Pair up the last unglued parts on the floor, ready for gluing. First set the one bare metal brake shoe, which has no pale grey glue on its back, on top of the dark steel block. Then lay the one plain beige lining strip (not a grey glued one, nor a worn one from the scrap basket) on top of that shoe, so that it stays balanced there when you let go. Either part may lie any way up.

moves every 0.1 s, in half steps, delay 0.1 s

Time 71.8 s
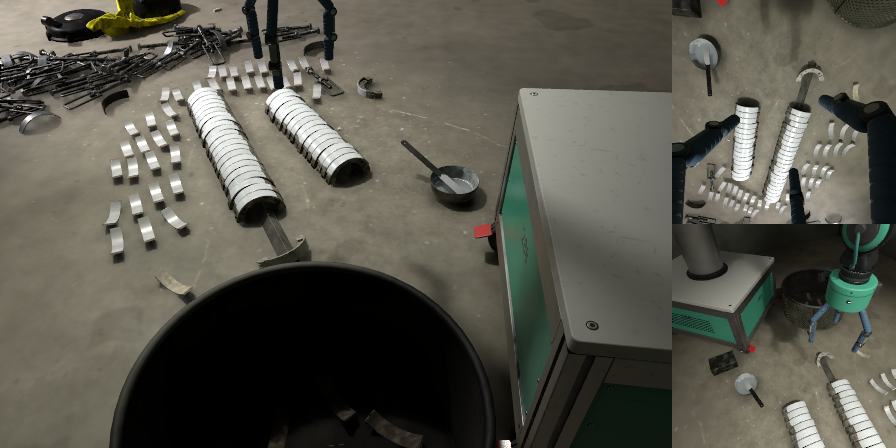C541 R480597466500600500485500401128e505399450

hold
R500504500
R500518500e500518500
R500532500e500532500
R501536499e501534499
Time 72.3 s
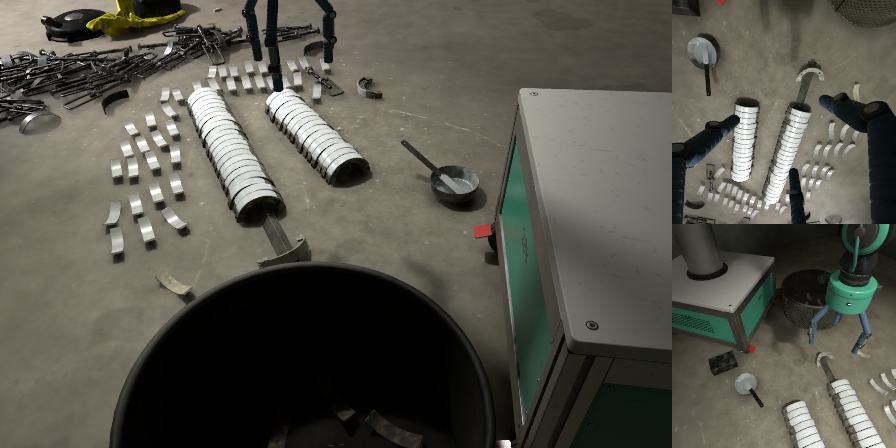C541 R480601466500600500485500401128e505403450

R500522500e501522499
hold
hold
hold
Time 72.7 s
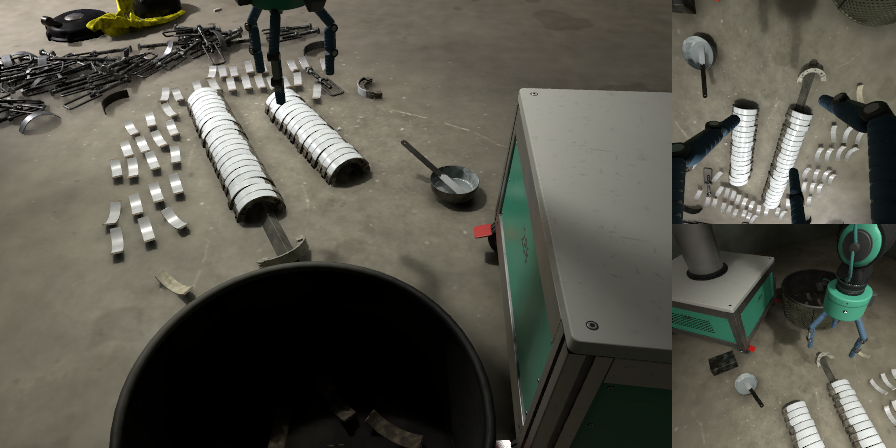C541 R480604466500600500485500401128e506406450

hold
hold
R505514488497506503460
R509528478496512507460
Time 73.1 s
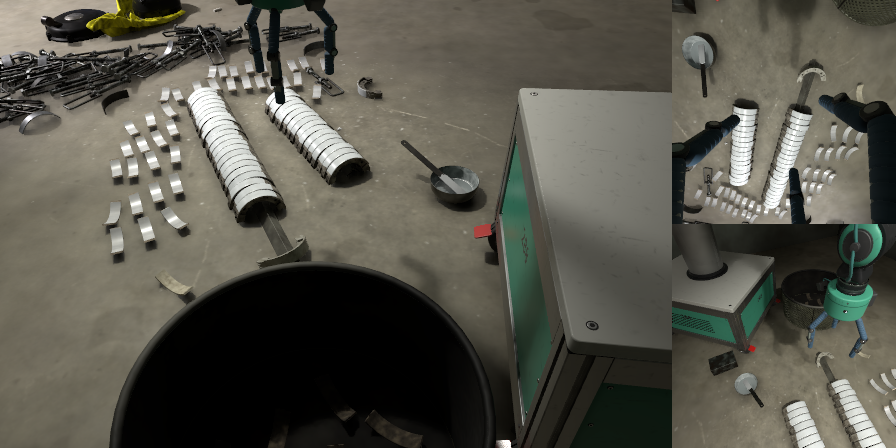C541 R480604466499600500484500401128e506406450

R513538474495516509460
R512536475495516509500
R511540473493516510500
R510542471494516513460
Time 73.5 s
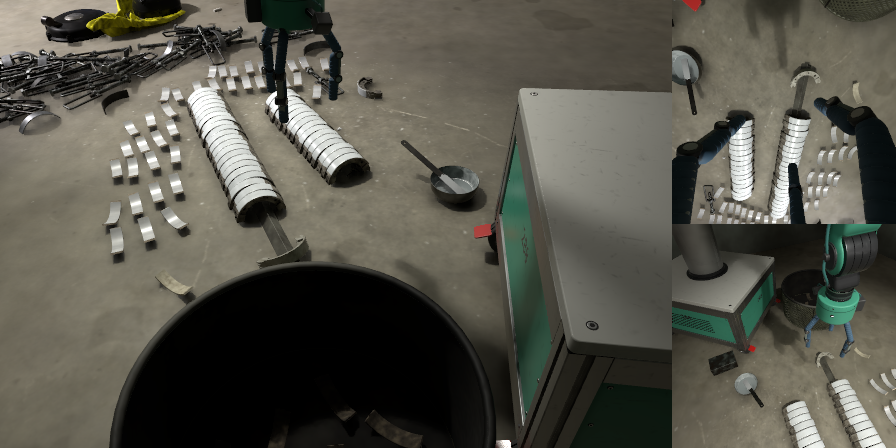C541 R483613460493600496473495404090e509414449

R513542471494518513460
R513544468494520513460
R515552462494522516500
R518558457492524517500
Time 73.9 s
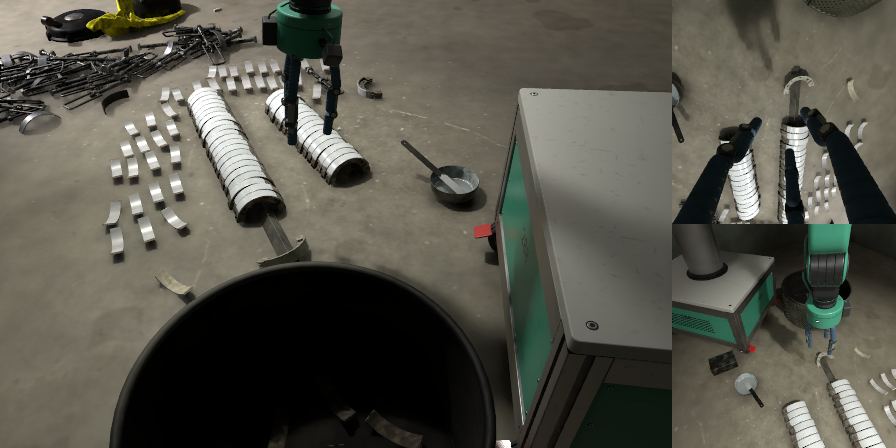C541 R485622454484599493461488409047e523426441

R520564454493528520500
R519568452495532523500
R523572448496532526500
R519572450497532527500
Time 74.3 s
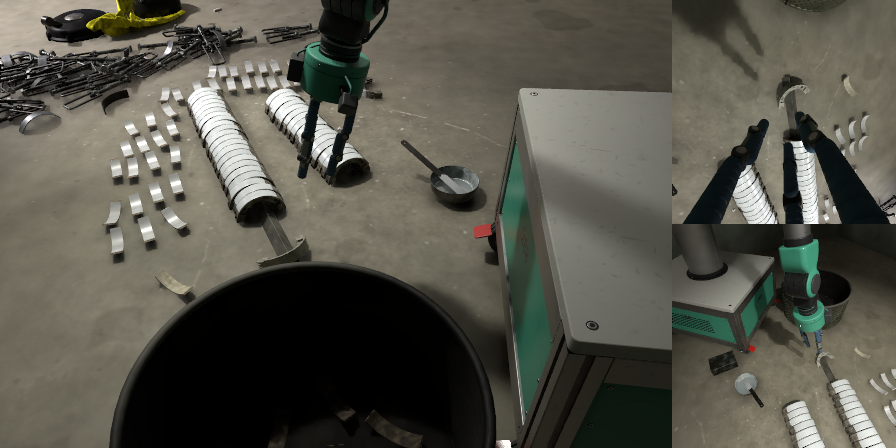C541 R490636444470595494445477420048e545445426

R515572454497532530500
R509570460500530533500
R500568470502528534500
R493568481503528535500
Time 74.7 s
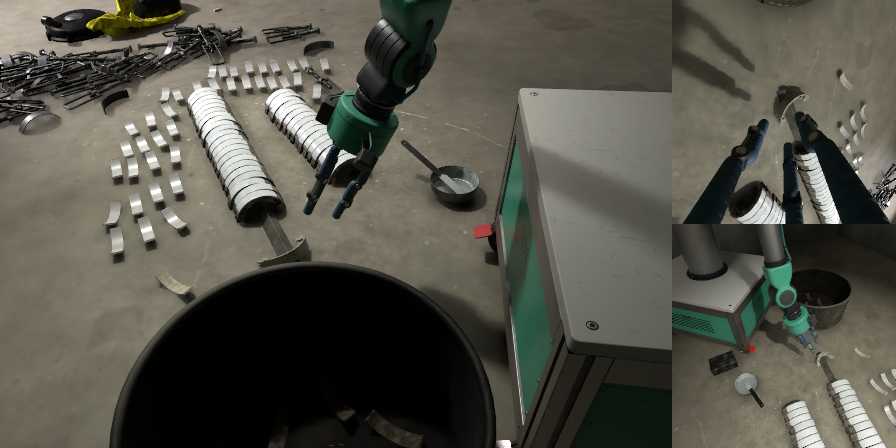C541 R491650436452588500436465432048e559463415

R492566488505526534500
R480554498504520531500
R477550501504516525500
R482536502502510518500
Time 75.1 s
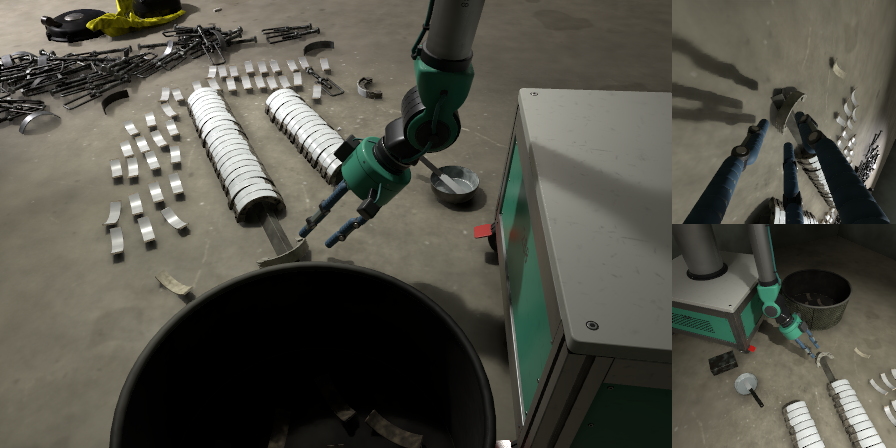C541 R488663435437577510434453441048e561482412

R492518500
R493504502500502503500
hold
hold
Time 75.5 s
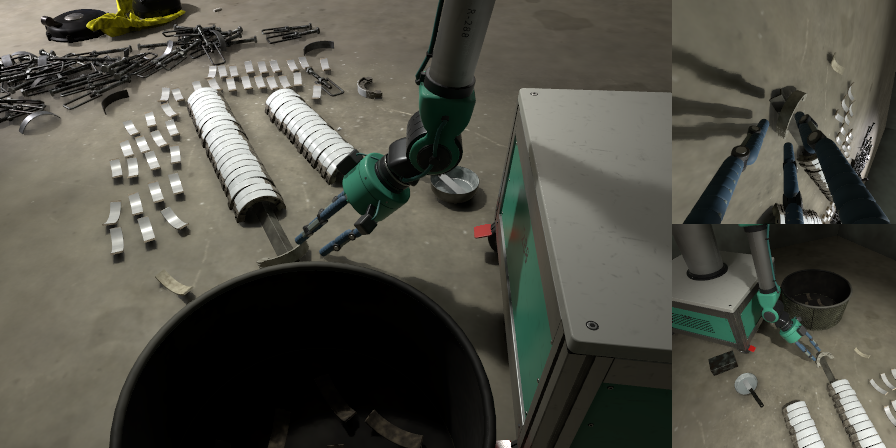C541 R487665435434574512434451443048e561486411

hold
R485508502
R472516504
R468518506499500499500
R476516503
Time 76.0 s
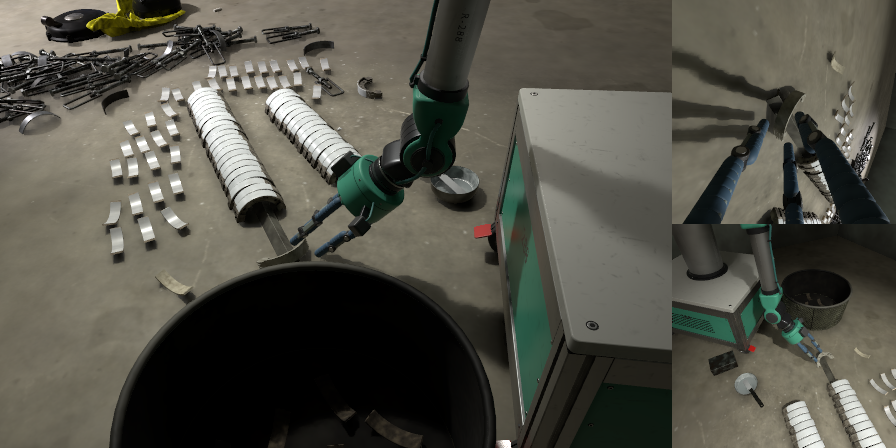C541 R483667435434574512435451443048e559489411

R480512504
R489508501
R492500503
R497504500
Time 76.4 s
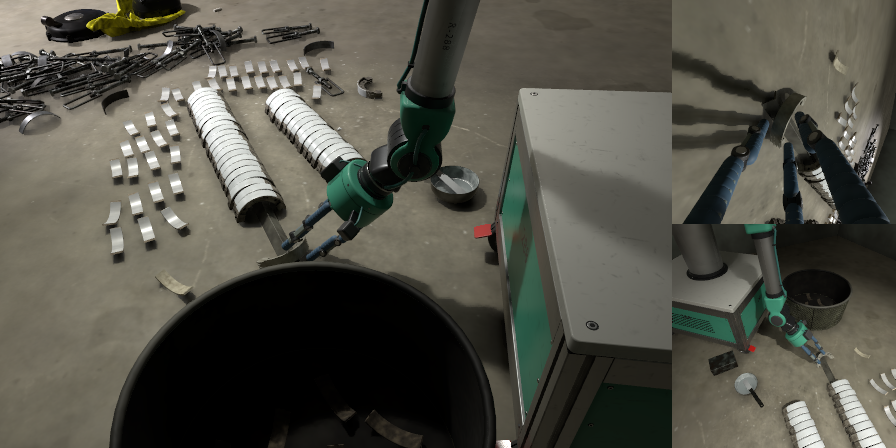C541 R481669436435575511434451443048e558491411

R501502499
hold
hold
hold
R496498502
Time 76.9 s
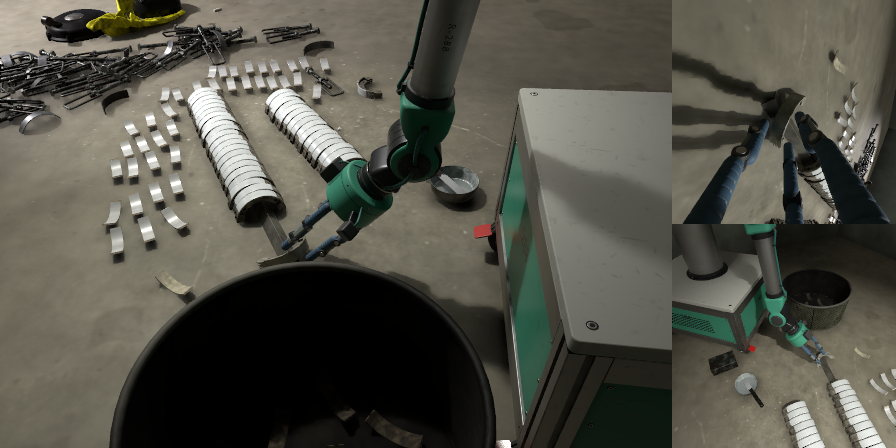C541 R481669436435575511434451443048e559491411

R493498502500500500460e487496505
R493498502500500500460e486496506
R499500501500500500460e492498503
R499498501
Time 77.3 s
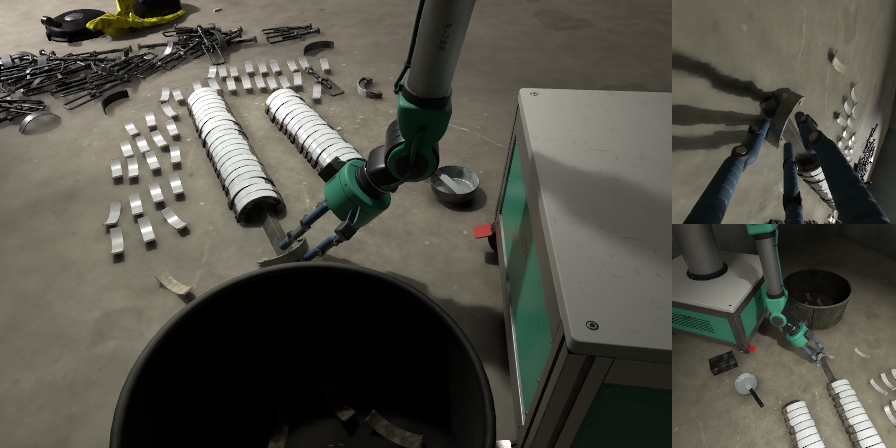C541 R480669436435575511434451443043e557491411

R499498501500500500460
R499498501500500500490
R500496500500500500490
R501480499500500500490e482476511
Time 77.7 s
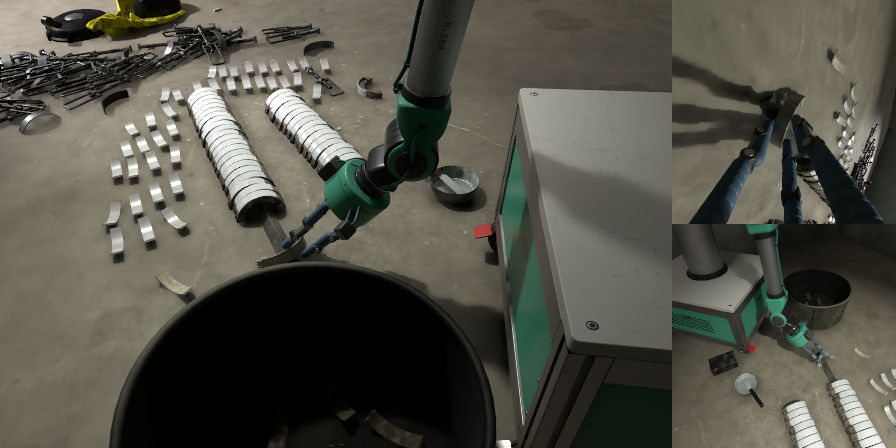C541 R480669436435575511434451443034e557490412

R501462499
R506444503
R511440502e456428533
R509454502
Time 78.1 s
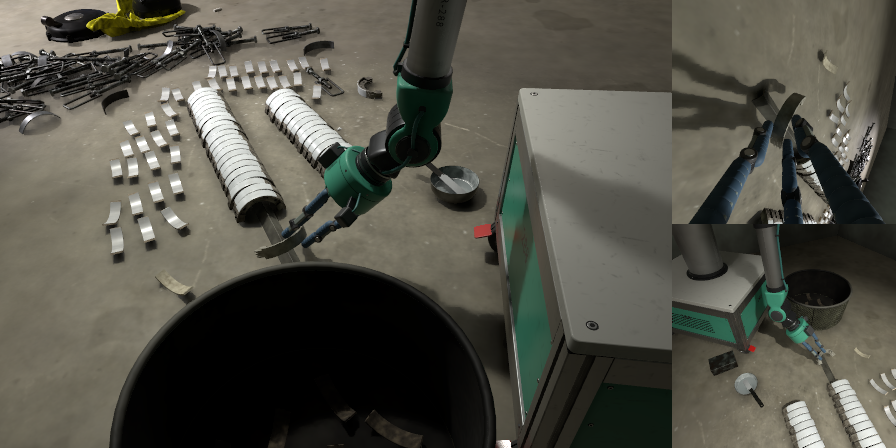C541 R481659436435575511434451443034e551479415

R503476503
hold
hold
hold
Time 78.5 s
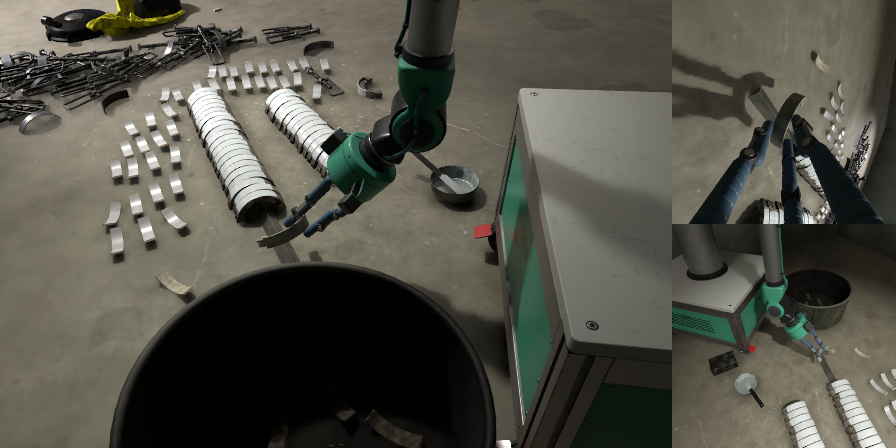C541 R482656436435575511434451443034e548475417

R500498500
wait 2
R527476506496500496500
R556454513488502492500
R580450521482502487500
R595468524478504483500
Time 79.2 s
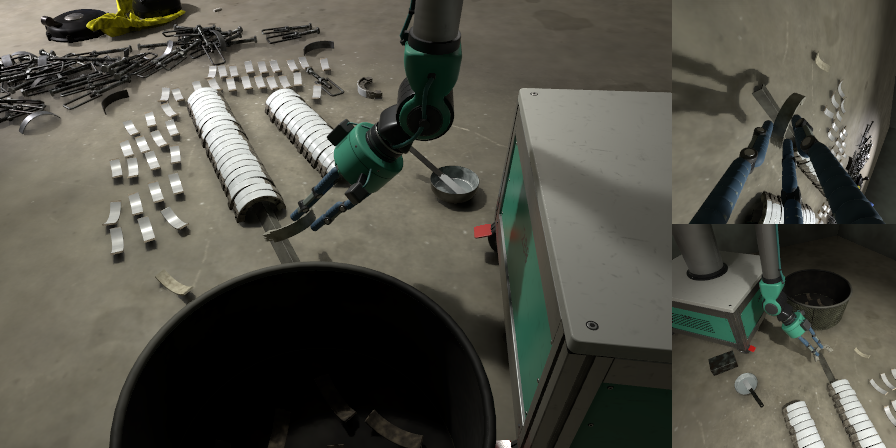C541 R489650438437578508432451446034e550465425

R606480526476504481500
R610488527476504481500
R611492530476502481500
R609494531478504480500
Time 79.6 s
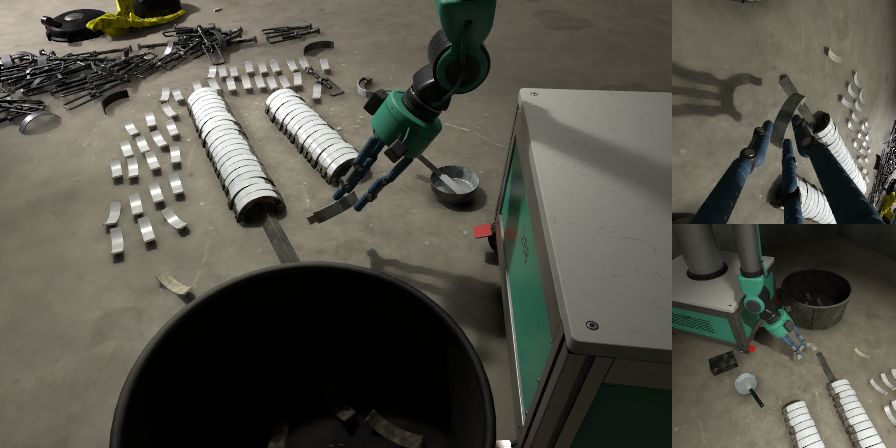C541 R510646444447585497425451455034e556456442

R608496533478504480500
R608496533478504480500
R609498534476502481500
R608496536476502479500
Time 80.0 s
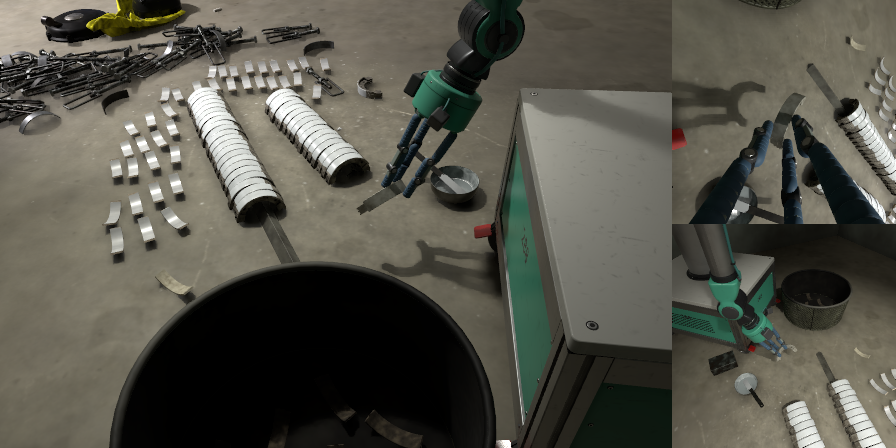C541 R531645450457589485418455465034e566452462

R608498536476504479500
R608496536476504479500
R611498533476502479500
R611496530478502480500
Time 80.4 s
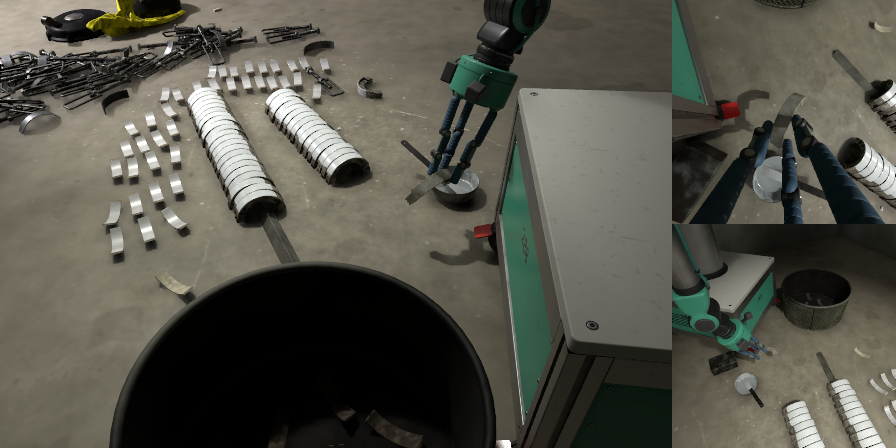C541 R553645458468590471412460474034e578450483

R612496523478502480500
R613496518476502479500
R613498516476502479500
R614500511476502479500
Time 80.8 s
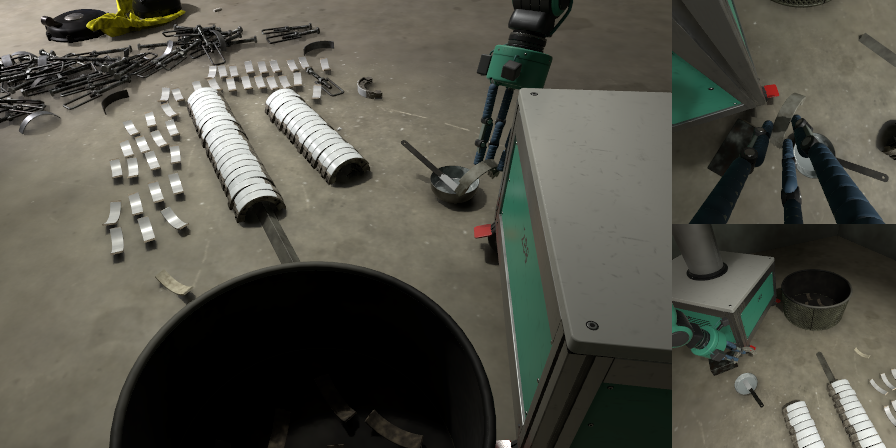C541 R575644462478588457407468481034e593452498

R609512507478502480500
R598528508478502480500
R567544504484502482500
R536550502489500488500
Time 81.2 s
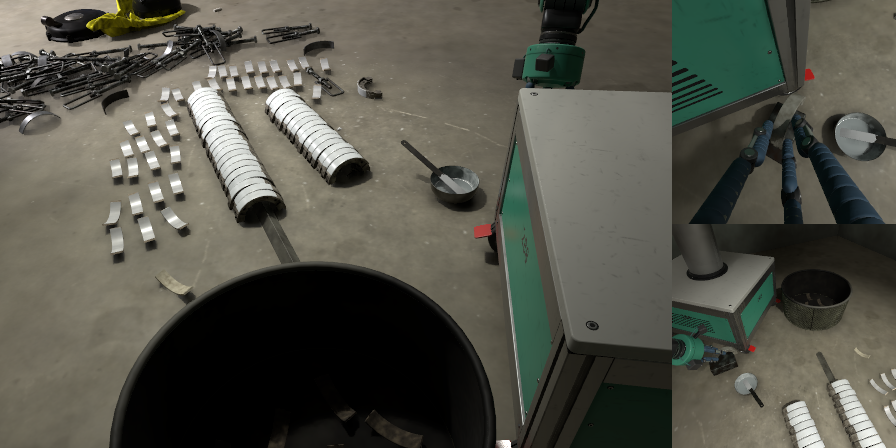C541 R596647464487582444404477488034e607461500

R513540498
R504522501500500497500
hold
R500502500
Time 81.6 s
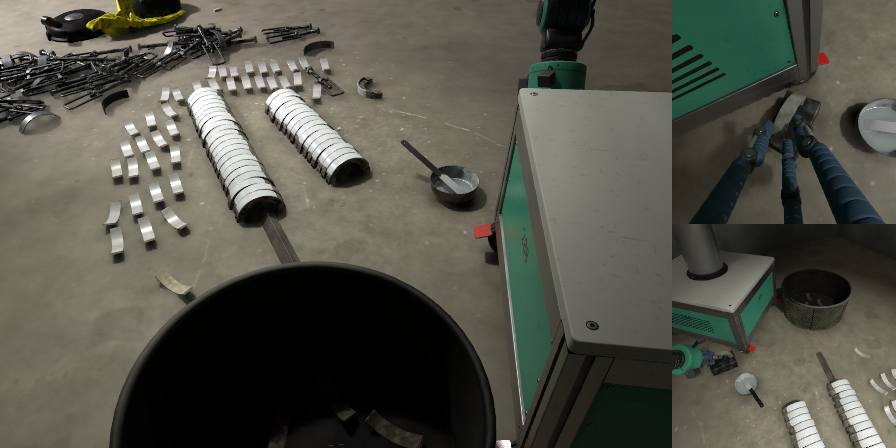C541 R599654465490581442403480489034e607467498

hold
hold
R500502497499500501518
hold
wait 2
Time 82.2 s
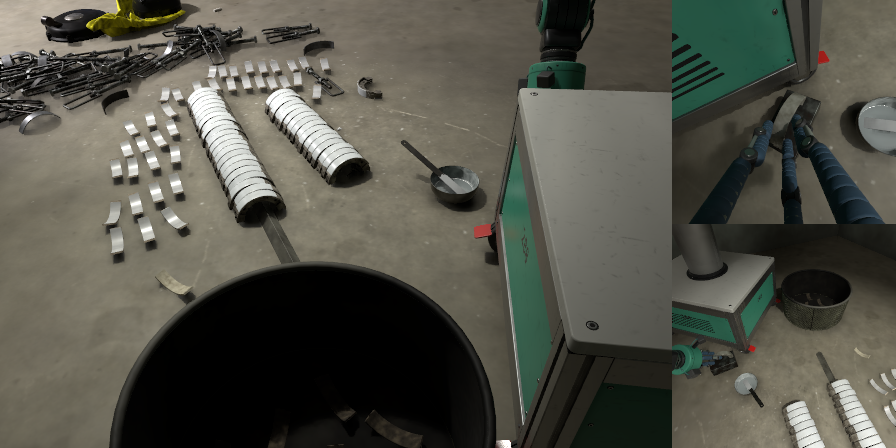C541 R599654465491581442403481489034e607467498

hold
R500500500
hold
hold
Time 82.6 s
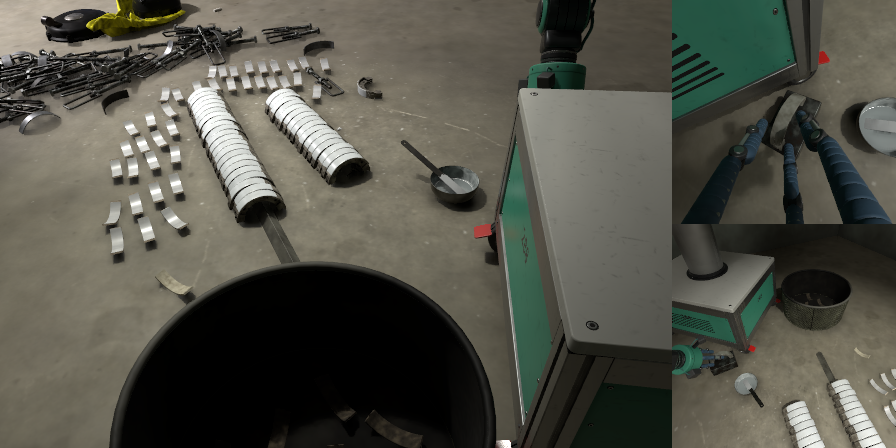C541 R599654465490581442403480489052e607467498

hold
hold
R502472515
R499448528501498501490
R472438531506492503500
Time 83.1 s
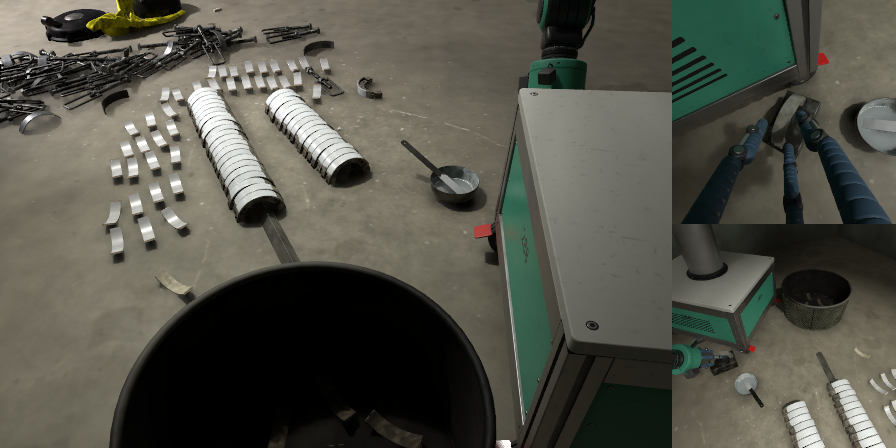C541 R599649468490581443403480488052e607462500

R438452512509484505500
R408474495513478506500e397458498
R393494478512478508500e382478485
R389506467512480508500
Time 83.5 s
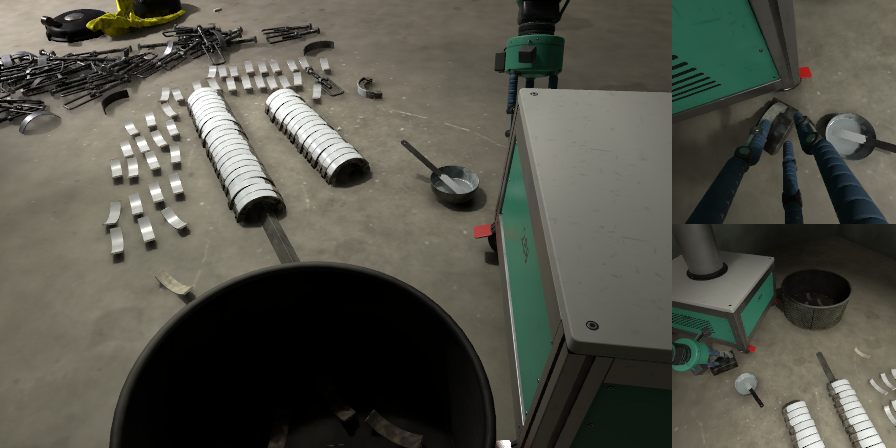C541 R582644467495585448406478473042e587453500

R388506472513480509500
R388506469513480512500
R388508466513480512500
R391508463512480511500
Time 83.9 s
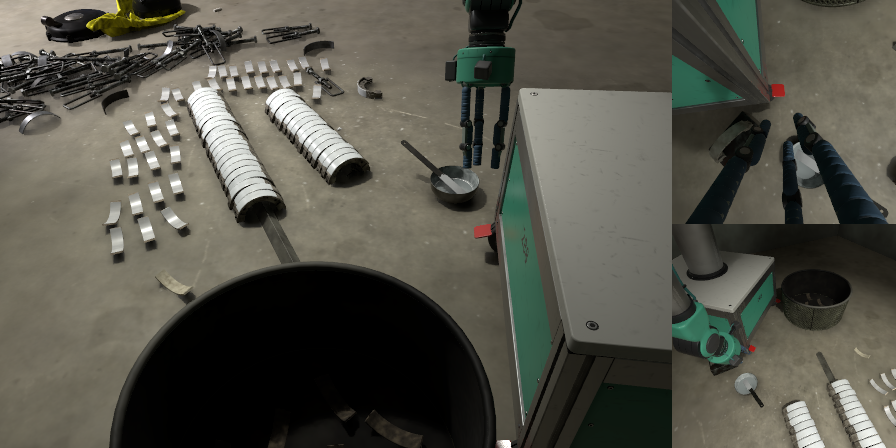C541 R560645460497590456413476458042e563451490

R391506463513480509500
R390506460512480511500
R390508460513480512500
R389508462513480512500
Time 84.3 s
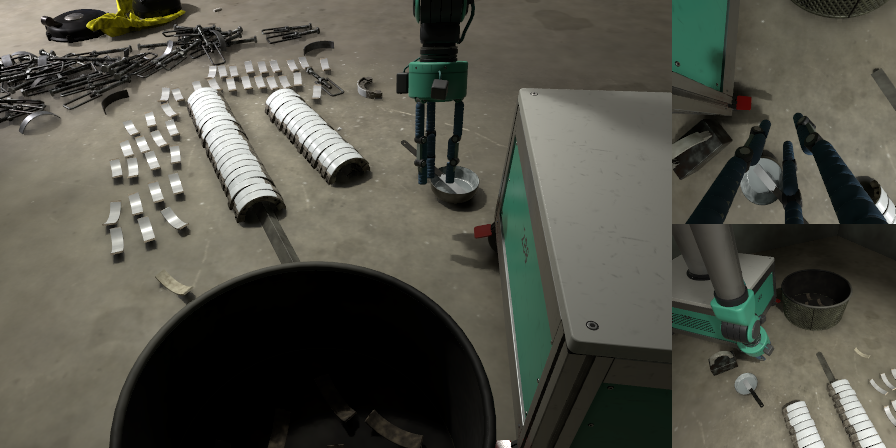C541 R537646452498593464422476443042e542450475

R389506462513480509500
R388506463513478509500
R388506463512478511500
R389506462512480511500
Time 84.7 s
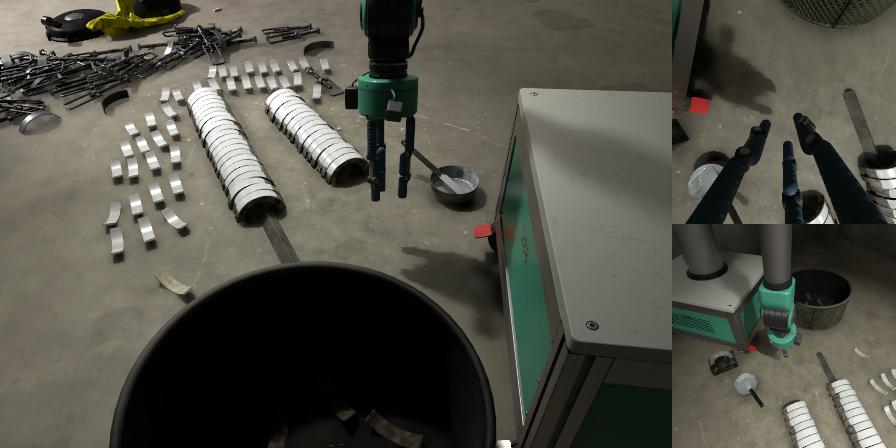C541 R515648444498596472433478429042e525449457

R388506463513480512500
R389506462513480512500
R391508463513480509500
R388506463513478509500
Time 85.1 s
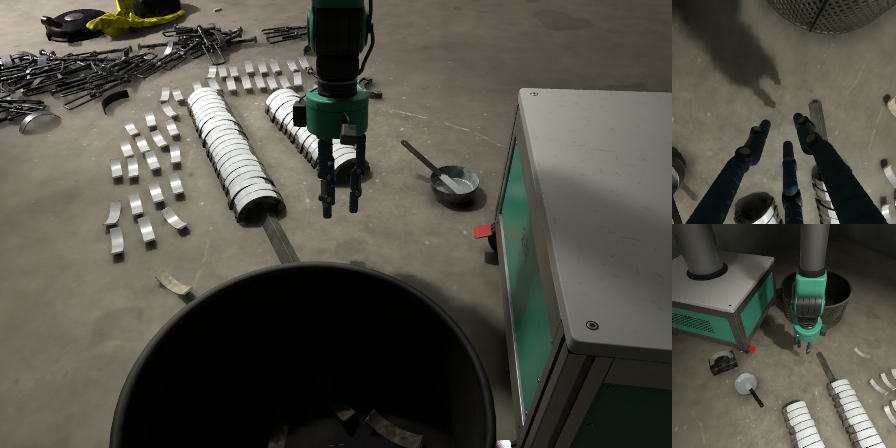C541 R493649436495598481445482418042e513450440

R386506462513478509500
R386506462512478511500
R389508462513480509500
R389506462513480509500
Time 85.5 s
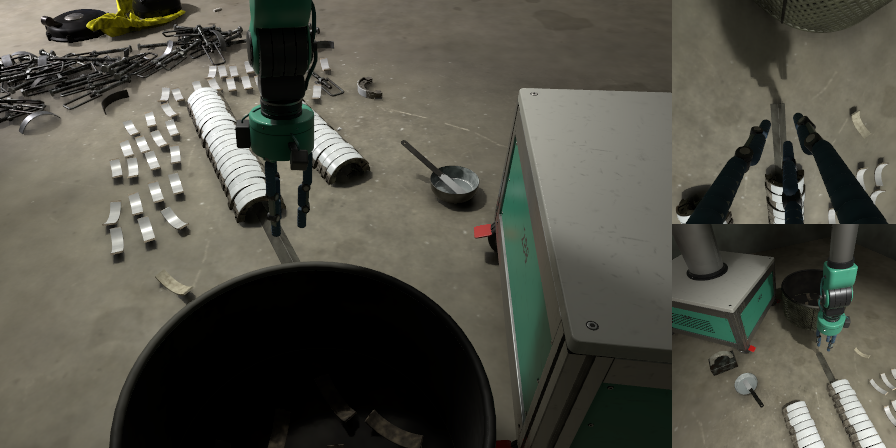C541 R470651428492599489460487409042e503453425

R389506462513478509500
R389506462513478509500
R388506463513480509500
R388508463512480511500
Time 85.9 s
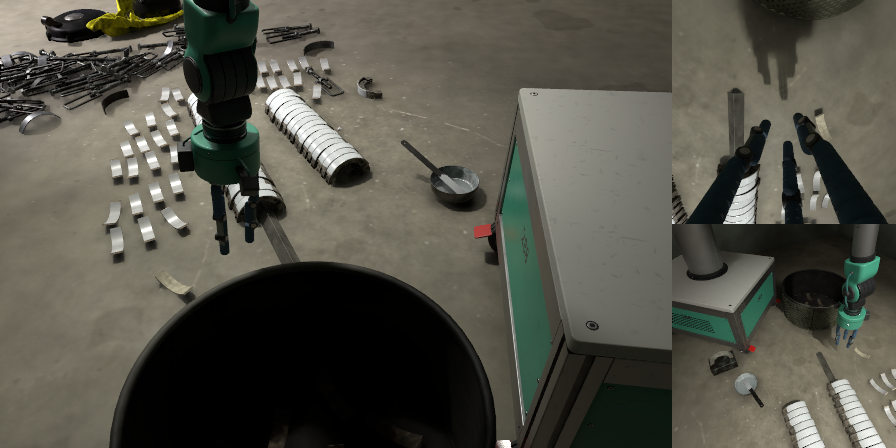C541 R447652420488599497475494403042e495457411

R396516466512480511500
R424538474512482508500
R454560482510484507500
R483554492506490505500
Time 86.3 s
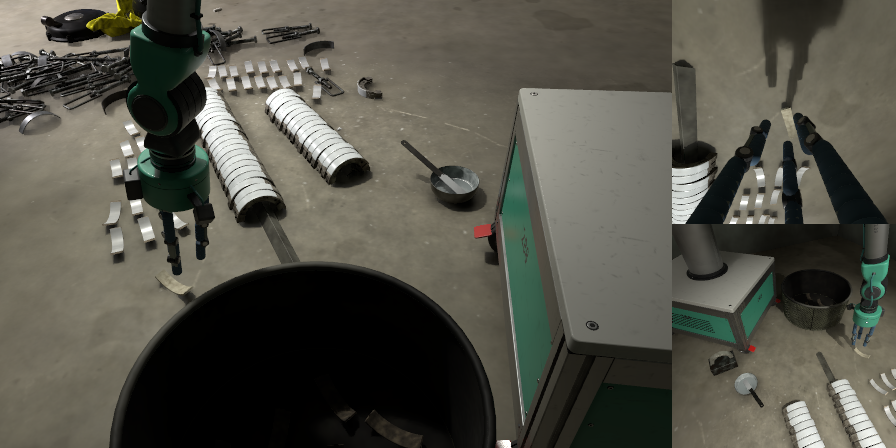C541 R431659415483599503488501401042e497471401

R496528499
hold
hold
hold
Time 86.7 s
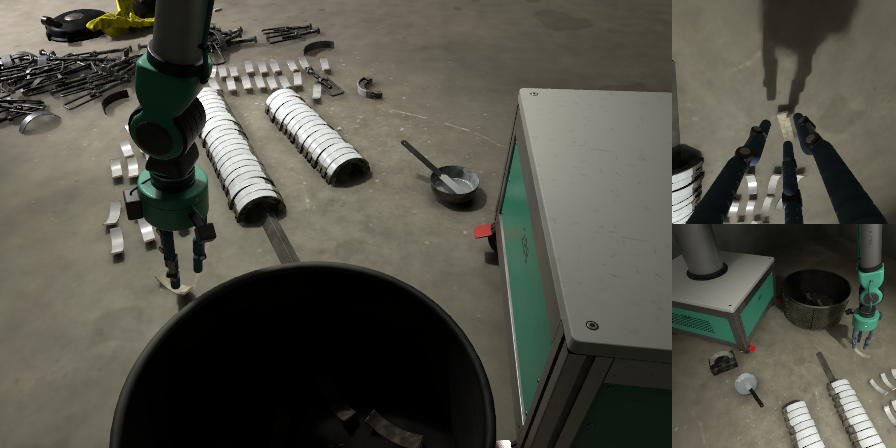C541 R431663414482598504489502401042e499475400

R500500500
R500504500
R496524502
R493546502500500497500
R493554502e556594489
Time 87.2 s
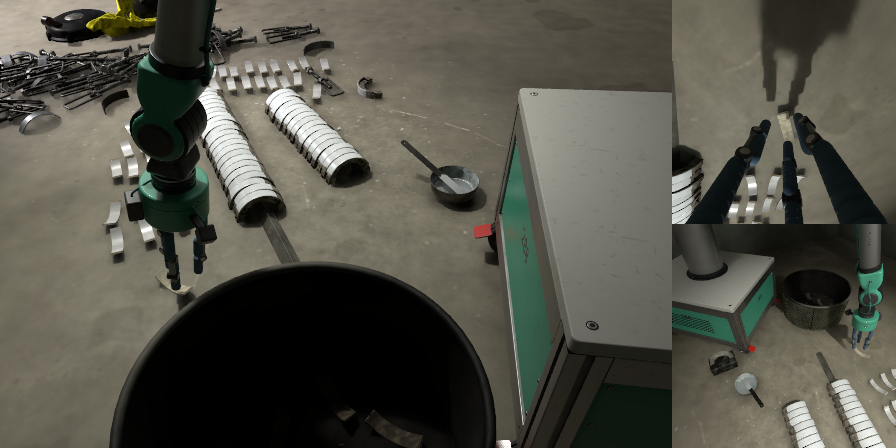C541 R430666415482598504489502401042e503483400

R490542502
R496522502
R499508501
hold
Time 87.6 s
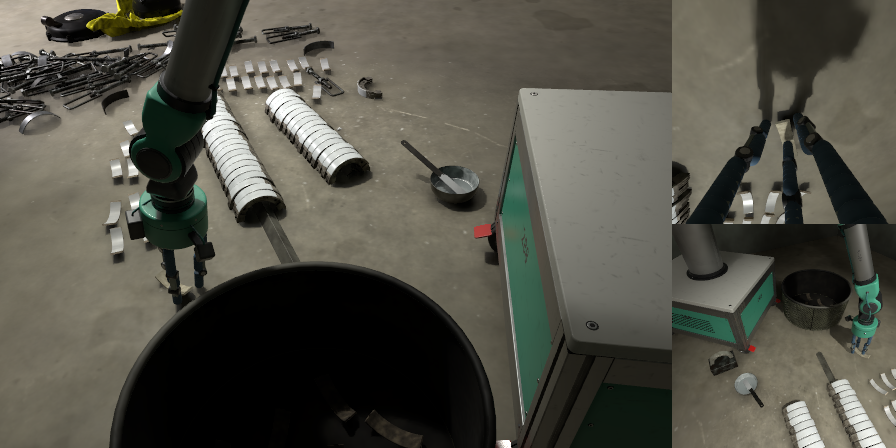C541 R429673415483599504489502401042e511495398

R499500499500500500482
R501500499
hold
hold
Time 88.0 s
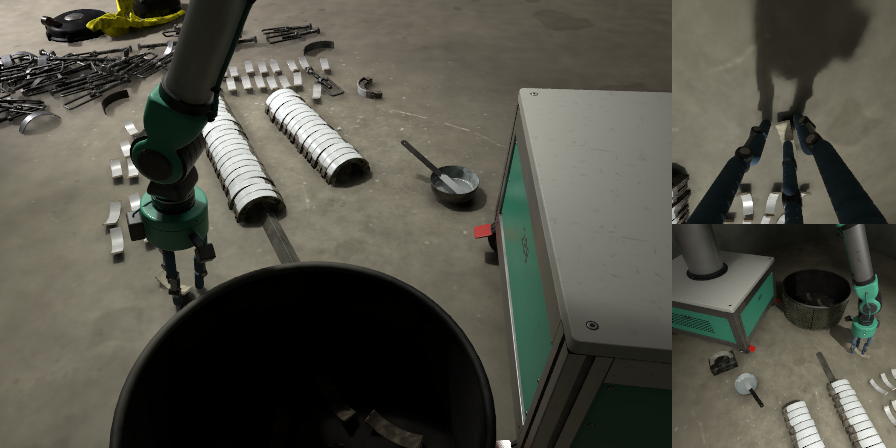C541 R429673415483599504489502401042e512495398

hold
hold
hold
R500482500500500500497
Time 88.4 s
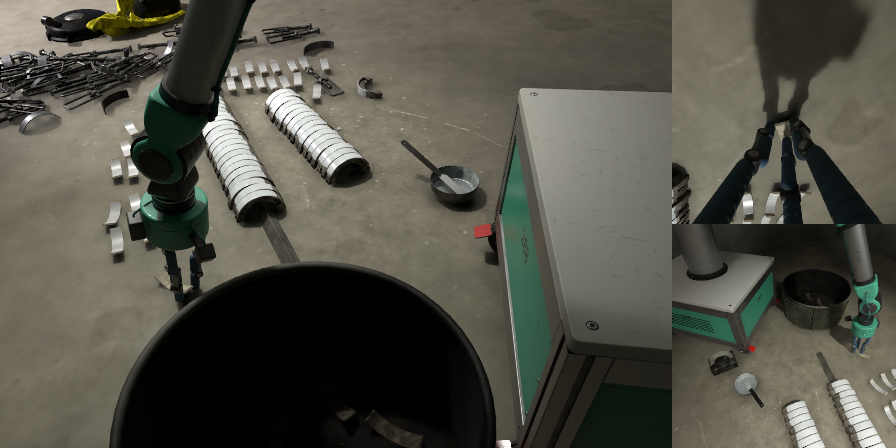C541 R429673415483599504489502401026e512495398

R500460500
R501438501
R513436504500500500500
R513450504
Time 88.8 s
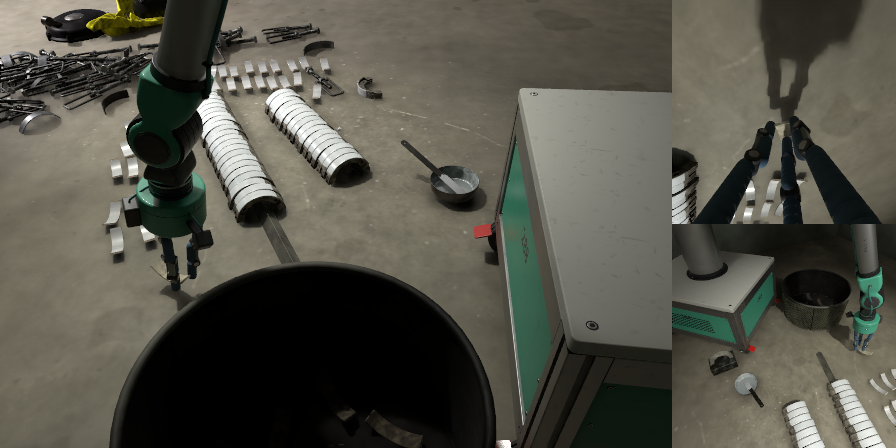C541 R430663415482598504489502401026e503478400

R507472501
R504492498
hold
hold
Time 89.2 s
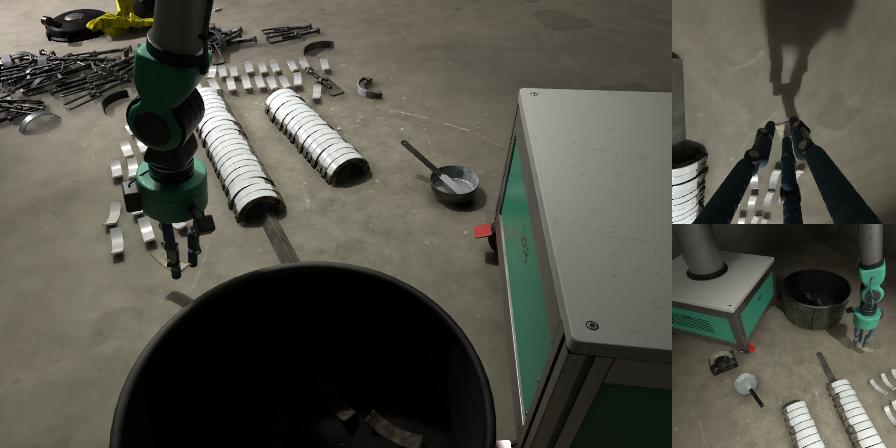C541 R430660415482598504489502401026e501473400

R530480514501492499500
R562460527503484497500
R585448537503480497500
R598456538504478496500
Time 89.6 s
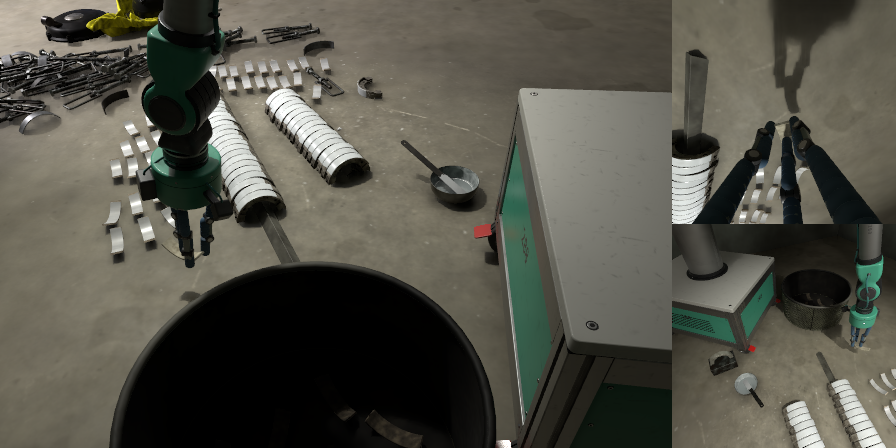C541 R441653420483598504498503400026e498461406

R608466544505478494500
R610474545505478494500
R613484545504476493500
R613488545503476494500
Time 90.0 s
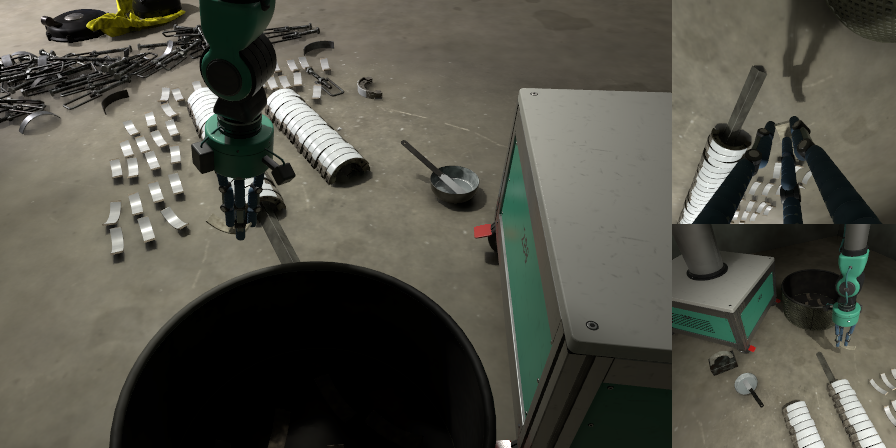C541 R463647428485599505514507401026e500450416

R611492547503478494500
R611492547503478494500
R610492545503478494500
R610492545504478496500
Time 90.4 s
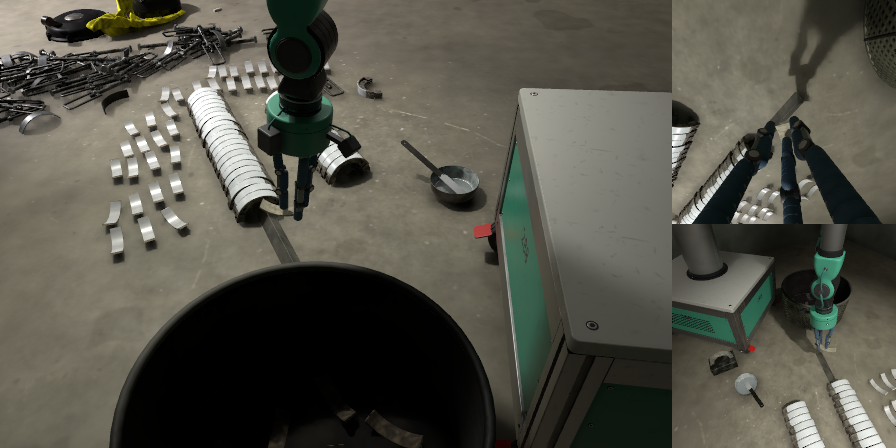C541 R486646438488599504531507405026e506445429

R610492545504478496500
R613492545503478494500
R610492545503478494500e546490577
R611492544503478494500
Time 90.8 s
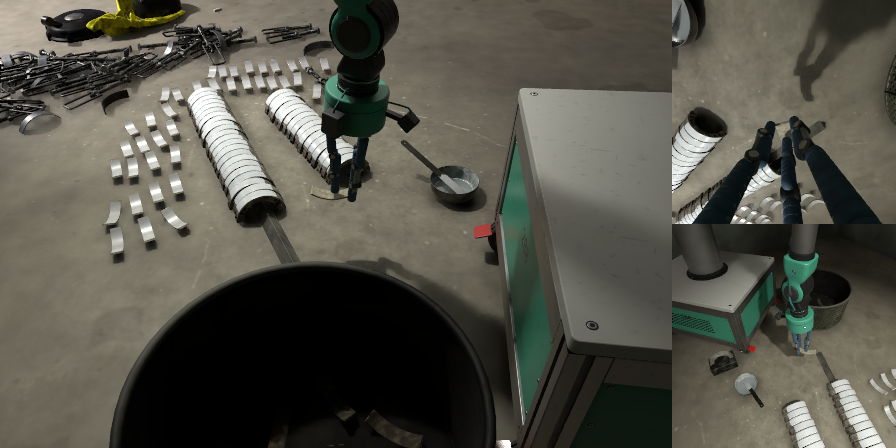C541 R508644447489599503546508411026e516443444

R610492545503478494500
R610492545501478496500
R610494545501478496500
R611492544501478496500
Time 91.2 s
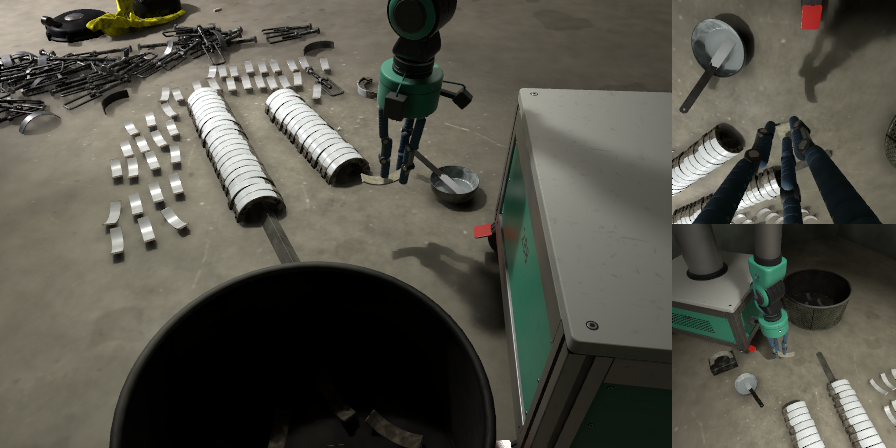C541 R531643456491600502559507420026e531441461

R608490544501478496500
R611492541498478496500
R611492538497478497500
R616492530497478497500
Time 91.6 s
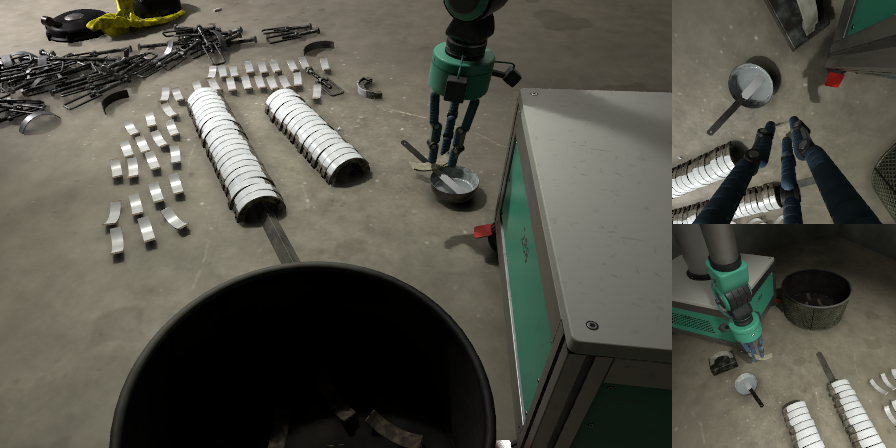C541 R554641465492600499572505430026e551440477

R617492517497478497500
R618492507496478499500
R619494494494478500500
R617496490493478502500
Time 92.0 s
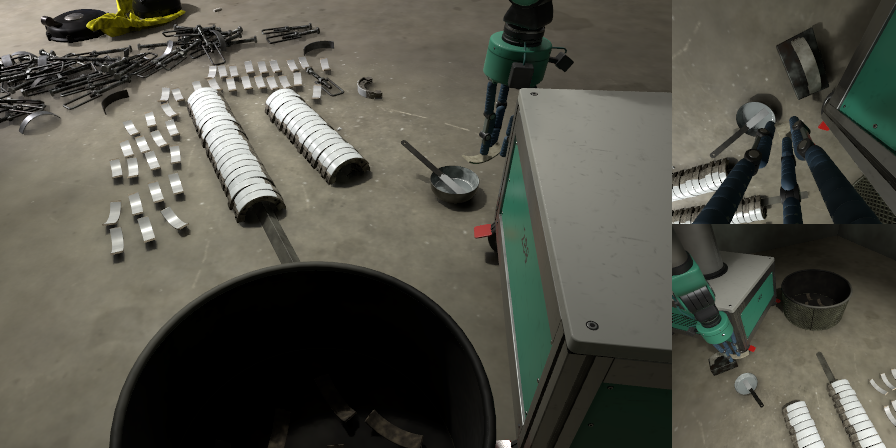C541 R578639466491599495582504443026e577439489

R612506483492478500500
R605518482492478500500
R573534485496484499500
R537544495499492499500
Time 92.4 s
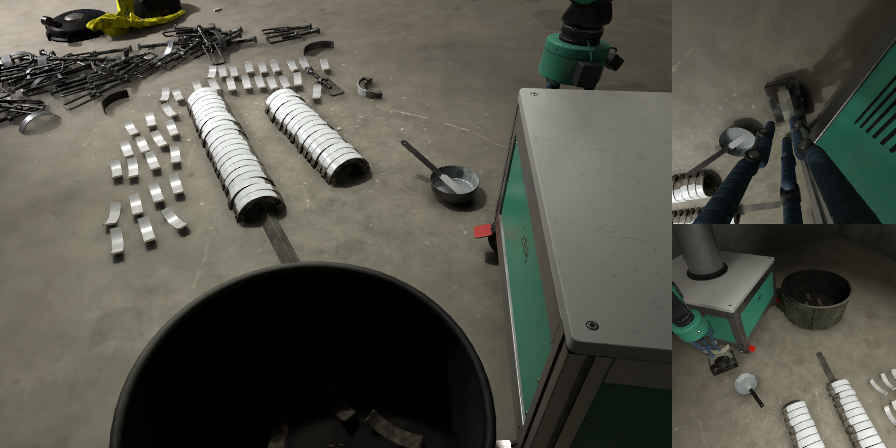C541 R598642463490599488589503455026e602444495

R511536499
R503518503
hold
hold
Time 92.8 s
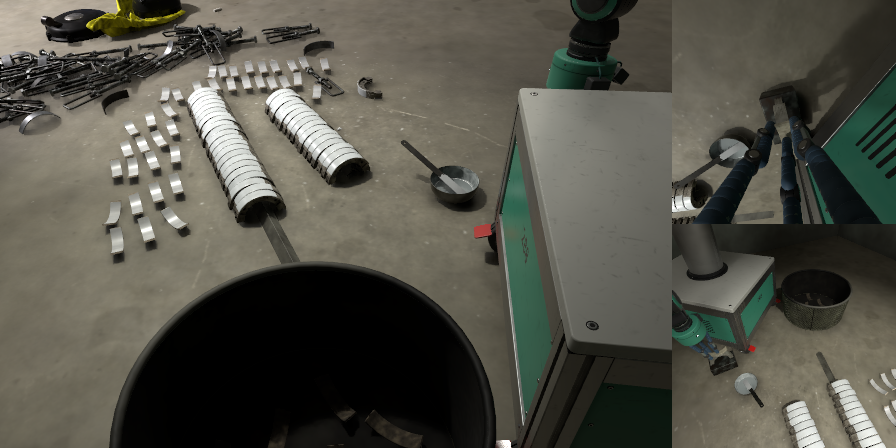C541 R600647463491599488590502456026e603448494

R500500500500500500500
hold
hold
R500500500500500500511
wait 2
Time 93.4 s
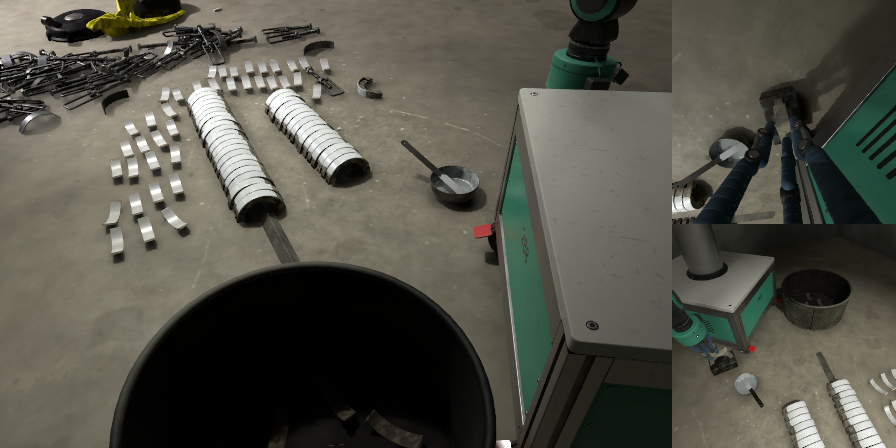C541 R600647463491599488590502456026e603448494

hold
hold
hold
R500496500
R502478504
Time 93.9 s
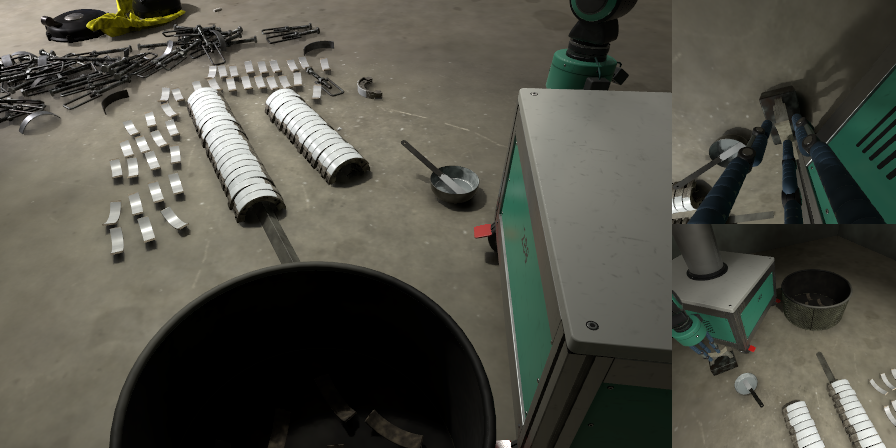C541 R600647463491599488590502456037e603448494

R505454507
R506426508
R505408507
R503398506
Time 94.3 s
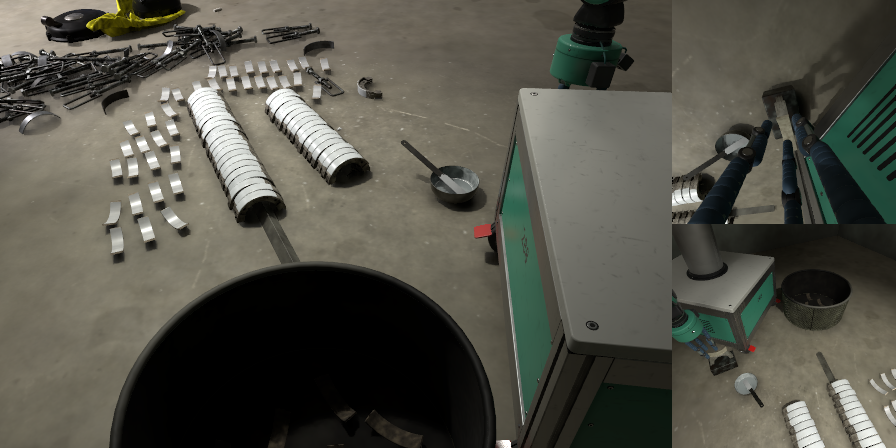C541 R601636464491599488590503456037e604435495

R503400503
R501434499e501436520
R500472500e498476520
Re499500513
